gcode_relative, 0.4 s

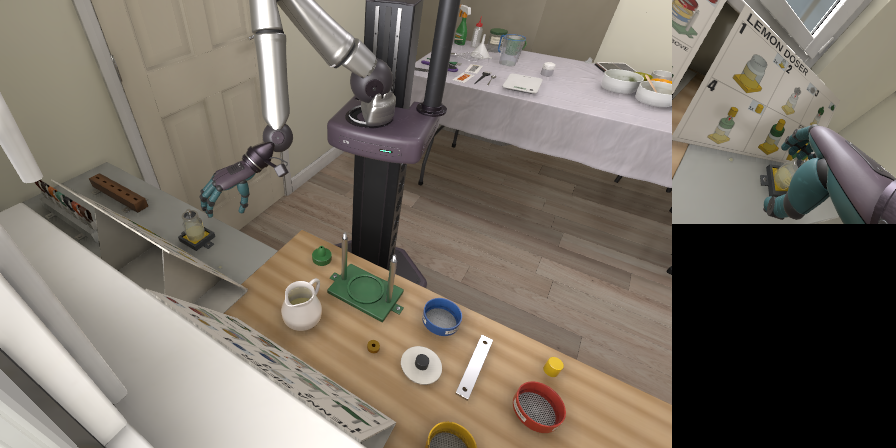R 454 -246 130, 22 -20 -95, 78 -54 30, 70, tips 15 4 124, 21 89 125, 4 89 125, -13 89 122, -28 91 108. Base. Camera 1053 343 771, -69 -31 -66, -41 91 0

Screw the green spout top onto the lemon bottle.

G91 G1 X-12.2 Y48.7 Z-11.5 A-3.2 B-0.5 C15.6 S69.8
